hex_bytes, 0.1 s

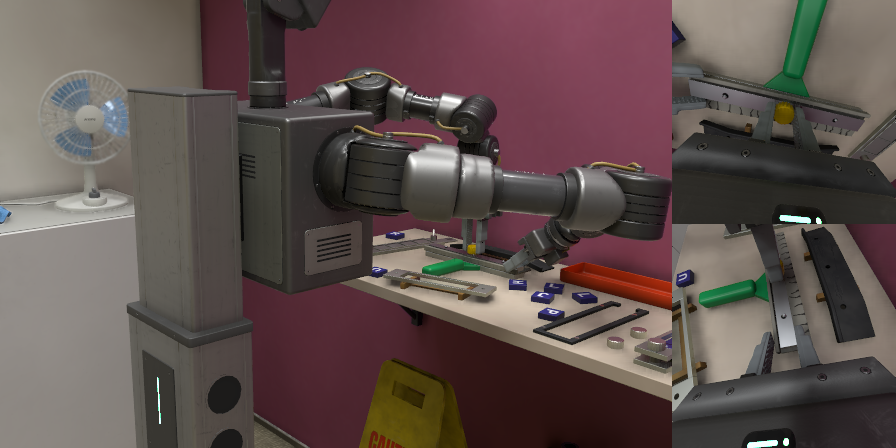R 373 437 1553, -48 64 60, 77 -1 64, 30. L 301 424 1646, 0 100 0, -65 0 76, 25. Base. Camera 468, 0 22 98, 100 0 0

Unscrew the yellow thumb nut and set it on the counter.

800800800800800800B9D800800800800800800A99800800800
